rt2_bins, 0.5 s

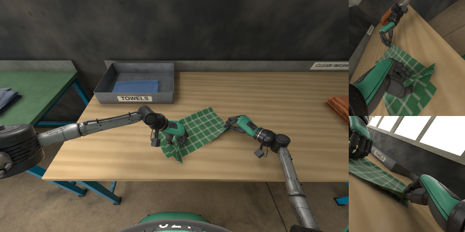R 525 -266 23, 47 46 -75, 60 45 66, 0, tips 13 48 124, 23 51 126, 2 49 126, -13 47 121, -28 49 110. L 433 -10 22, 1 -1 -100, -18 98 -1, 32, tips 15 -23 124, 21 -70 125, 4 -70 125, -13 -71 121, -28 -72 109. Base. Head 0 45. Camera 107 0 569, 67 0 -74, 0 -100 0

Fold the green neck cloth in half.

0 128 128 128 128 128 128 254 128 128 128 128 128 128 128 128 128 128 128 128 128 128 128 128 128 125 121 128 126 213 128 121 128 128 135 128 128 134 128 128 134 128 129 135 128 128 128 128 128 128
